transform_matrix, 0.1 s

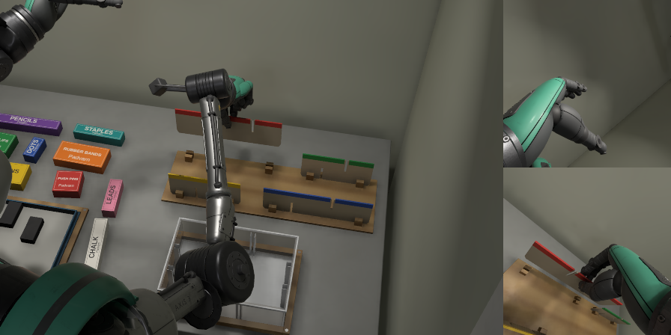R 659 -77 152, 8 -12 -99, 96 29 4, 0, tips 15 38 124, 24 52 126, 7 52 126, -10 41 59, -21 40 54. L 502 32 555, 58 -81 12, -78 -59 -23, 96, tips 15 12 123, 21 -106 124, 4 -106 125, -13 -107 122, -28 -104 102. Camera -200 -545 1158, 58 28 -76, 45 -89 2
right matrix: -0.279 0.957 0.076 0.659 0.951 0.286 -0.116 -0.077 -0.132 0.040 -0.990 0.152; gripper: 0.000; thumb: 0.015 0.038 0.124; index: 0.024 0.052 0.126; middle: 0.007 0.052 0.126; ring: -0.010 0.041 0.059; little: -0.021 0.040 0.054
left matrix: -0.255 -0.776 0.577 0.502 -0.041 -0.587 -0.808 0.032 0.966 -0.230 0.117 0.555; gripper: 0.096; thumb: 0.015 0.012 0.123; index: 0.021 -0.106 0.124; middle: 0.004 -0.106 0.125; ring: -0.013 -0.107 0.122; little: -0.028 -0.104 0.102

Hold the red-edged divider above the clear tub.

right matrix: -0.279 0.957 0.075 0.659 0.951 0.286 -0.116 -0.077 -0.132 0.039 -0.990 0.152; thumb: 0.016 0.044 0.123; index: 0.023 0.049 0.124; middle: 0.006 0.050 0.124; ring: -0.010 0.041 0.060; little: -0.020 0.039 0.054
left matrix: -0.255 -0.776 0.577 0.502 -0.041 -0.587 -0.808 0.033 0.966 -0.230 0.117 0.555
